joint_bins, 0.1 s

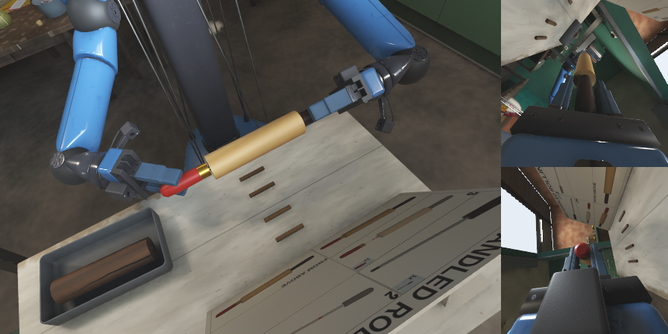R joints 38 -7 80 94 -82 -16, 467 -241 134, 73 68 2, 0 2 -100, 25. L joints 4 18 49 86 -98 -167, 492 26 135, -8 -100 0, 58 -5 82, 42. Torso joints 759. Base. Camera 779 -218 541, -53 19 -83, 53 84 -14

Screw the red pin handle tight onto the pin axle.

128 128 128 128 128 128 0 128 128 128 127 128 136 115 128 128 128 128
